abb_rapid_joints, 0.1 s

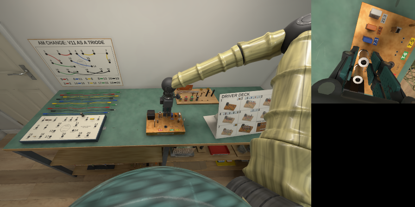R joints 125 41 40 123 -79 -56 -13, 606 -186 96, 0 -1 -100, -99 17 0, 31. Torso joints 649. Base. Camera 131 -16 680, 69 -13 -71, -19 -98 0
MoveAbsJ [125.5,40.5,39.8,123.5,-79.2,-56.0,-12.6], vmax, fine, tool0;
g_MoveTo 30.7;
Set_torso [649.5];
Set_base [0.0,0.0,0.0];

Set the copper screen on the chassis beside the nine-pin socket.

MoveAbsJ [127.0,41.9,41.0,122.8,-77.0,-58.4,-14.9], vmax, fine, tool0;
Set_base [0.1,0.0,0.0];
